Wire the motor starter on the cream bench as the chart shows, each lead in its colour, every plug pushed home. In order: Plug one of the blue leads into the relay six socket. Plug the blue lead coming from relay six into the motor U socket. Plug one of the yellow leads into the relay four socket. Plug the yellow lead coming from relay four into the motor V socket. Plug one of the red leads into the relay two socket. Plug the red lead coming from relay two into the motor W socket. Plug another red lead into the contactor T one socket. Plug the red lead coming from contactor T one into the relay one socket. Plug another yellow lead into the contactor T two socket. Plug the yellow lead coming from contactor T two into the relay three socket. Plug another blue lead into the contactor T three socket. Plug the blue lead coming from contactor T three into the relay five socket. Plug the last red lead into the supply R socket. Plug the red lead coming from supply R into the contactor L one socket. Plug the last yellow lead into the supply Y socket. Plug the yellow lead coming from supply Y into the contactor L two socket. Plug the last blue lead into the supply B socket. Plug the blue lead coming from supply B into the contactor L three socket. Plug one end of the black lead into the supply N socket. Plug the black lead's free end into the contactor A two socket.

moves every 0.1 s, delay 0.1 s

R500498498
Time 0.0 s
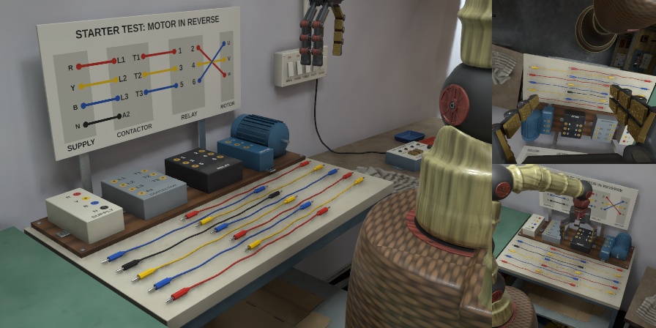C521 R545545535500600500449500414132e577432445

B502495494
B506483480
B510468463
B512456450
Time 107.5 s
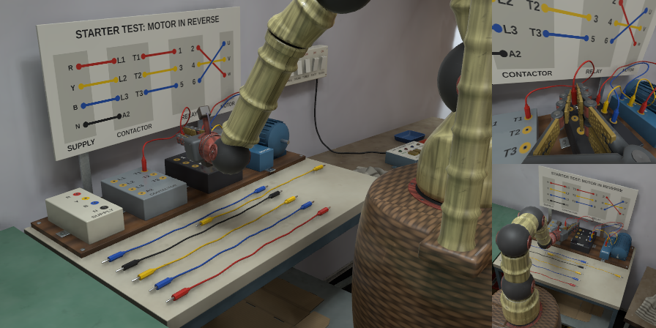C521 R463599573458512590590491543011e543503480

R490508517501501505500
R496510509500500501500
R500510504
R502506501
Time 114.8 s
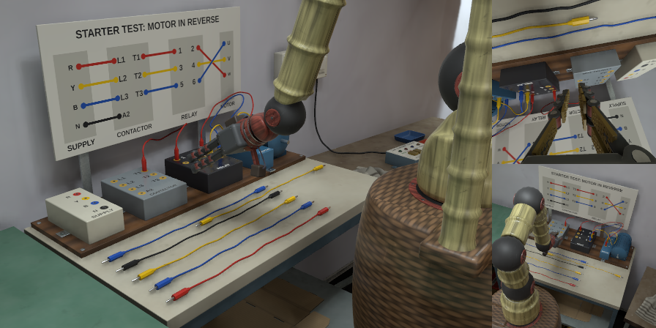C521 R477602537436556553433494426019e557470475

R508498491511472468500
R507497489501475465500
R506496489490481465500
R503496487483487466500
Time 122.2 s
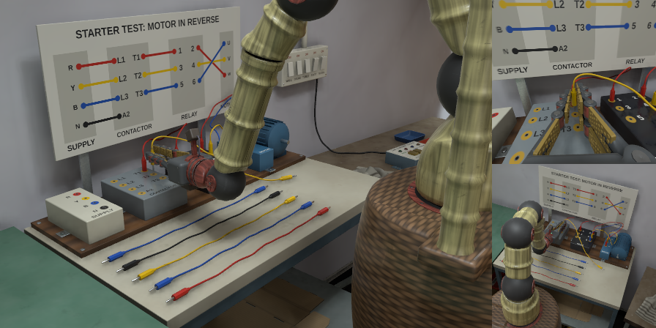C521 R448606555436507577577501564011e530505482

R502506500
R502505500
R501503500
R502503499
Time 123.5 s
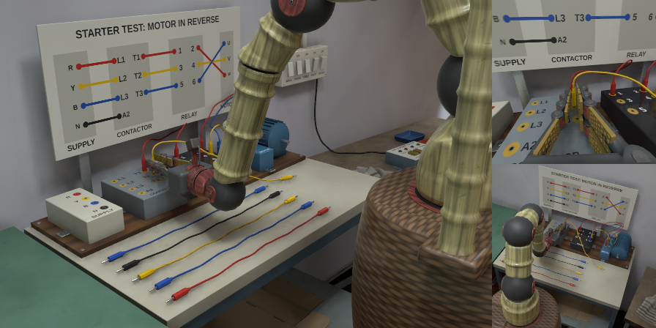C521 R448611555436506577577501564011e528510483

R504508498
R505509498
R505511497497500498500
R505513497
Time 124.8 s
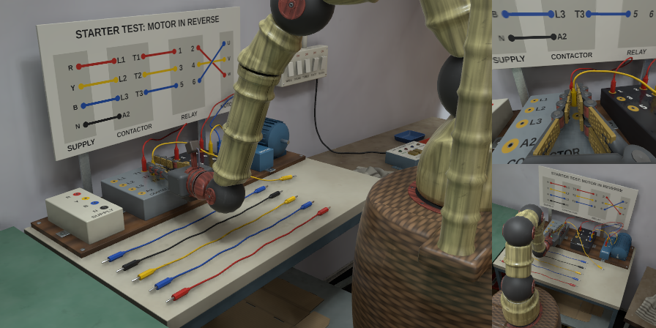C521 R448613555437507577577500563012e528511483

hold
hold
hold
R510495491
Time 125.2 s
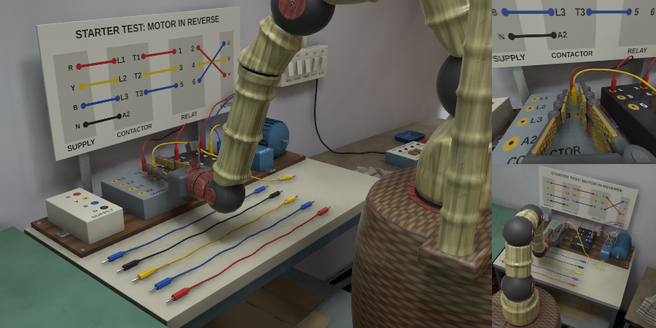C521 R448613555437508577577500564019e528511483

R518490481499501501500
R524480472497505504500
R528472470494511508500
R530469476488518514500e511474467
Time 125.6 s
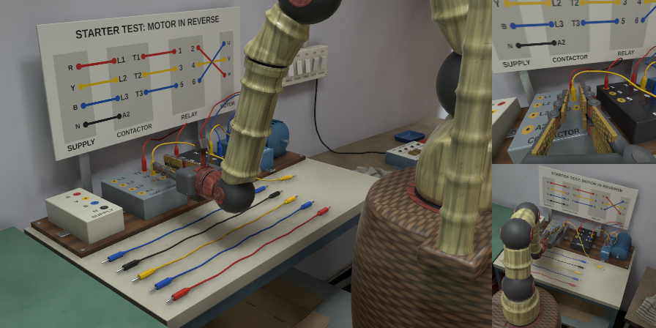C521 R455608547440508580580505560020e531505478

R532471487484523520500
R535478501482525525500
R539488512481525528500
R538494518481525529500
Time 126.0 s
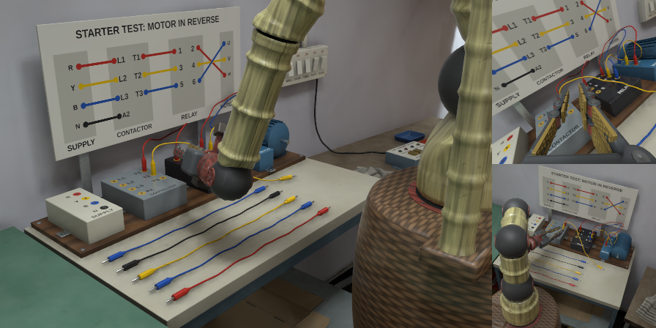C521 R469599542464515592587541527020e536494467

R535496518482526530500
R532497517483529530500
R529498516484531529500
R527498515486533529500
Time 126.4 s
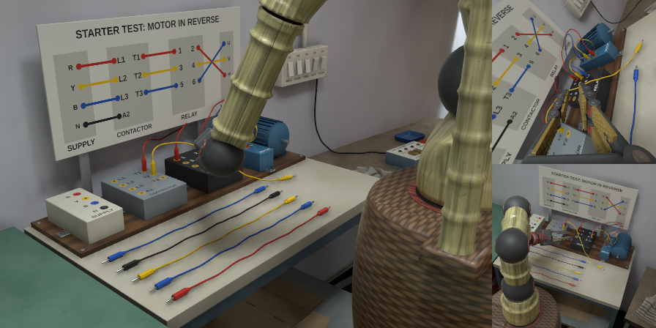C521 R484598550491529595563576483020e541488467

R526500515487534529500
R524500515488534529500
R523500514489535528500
R522500514490536527500
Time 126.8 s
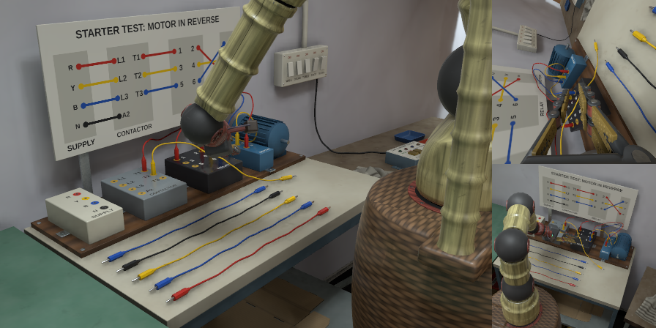C521 R494599556519548586510586450020e542485470

R521500514492537527500
R519500514493537527500
R518500514494538526500
R519500515495538524500
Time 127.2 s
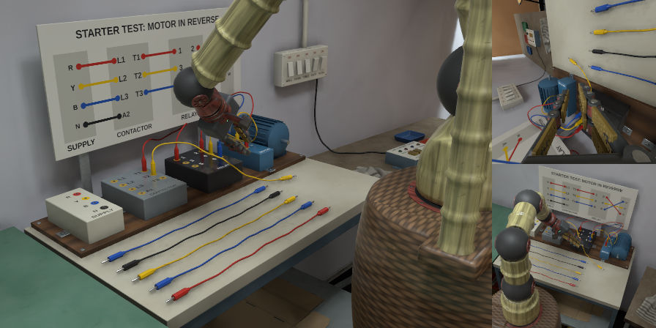C521 R502600561537568563450572451020e543482478

R519500515496539523500
R518500515498540522500
R517500515498540521500
R517500516499540519500
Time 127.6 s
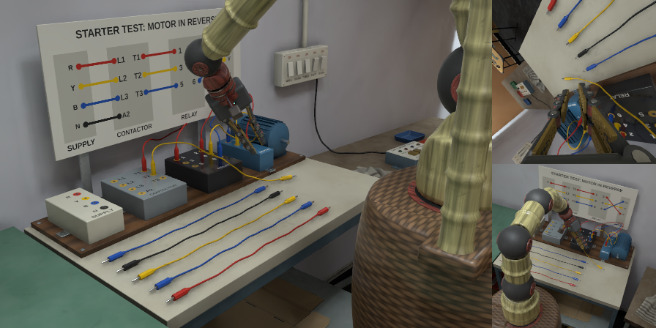C521 R509601567541584536412547491020e546480487

R517500517500541518500
R519503517500541518500
R521503519501540519500
R524505520501539519500
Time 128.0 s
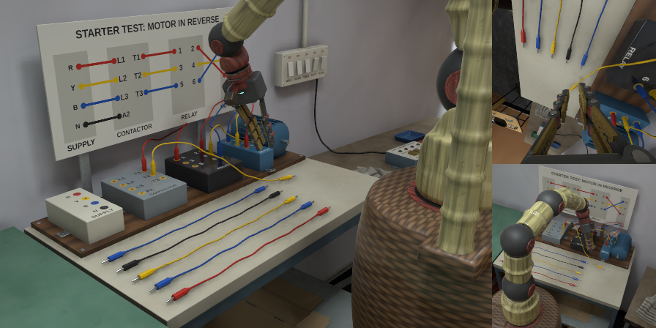C521 R516602575531594514414522545020e552480497

R526506521501537518500
R525513520501533516500
R521520517501528514500
R512525509501516508500
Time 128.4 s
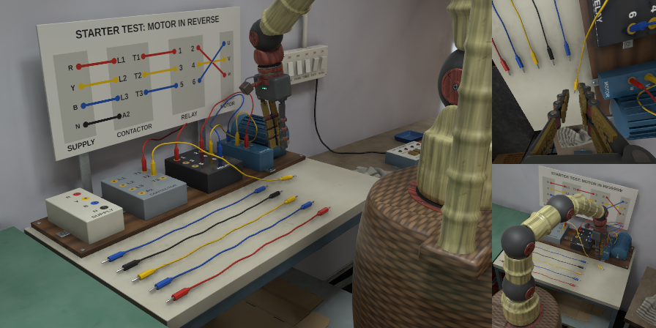C521 R526607584511599503445503584020e562481504

R504525503501505503500
R500522498
R500516497
R500508498
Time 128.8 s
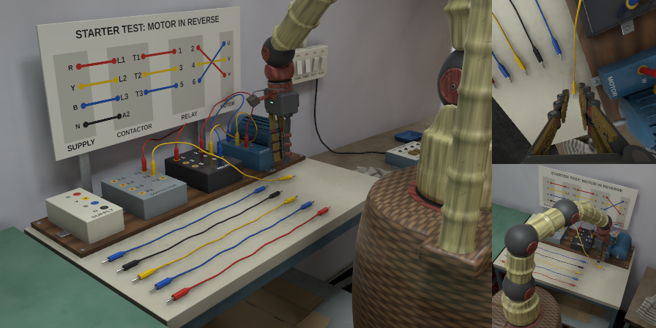C521 R528618586506600503453500589020e563485508

hold
hold
hold
hold
hold
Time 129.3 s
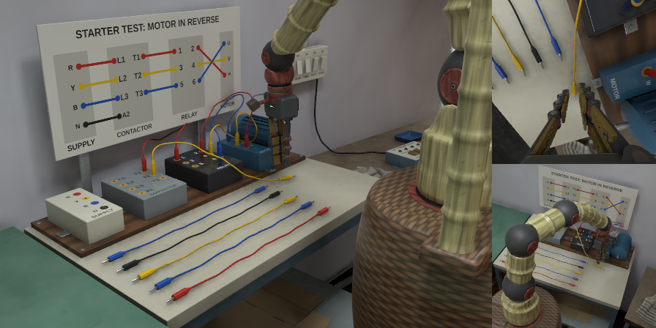C521 R528619586506600503453500588020e563487509

R500498498
R500498497
hold
R500498499
hold
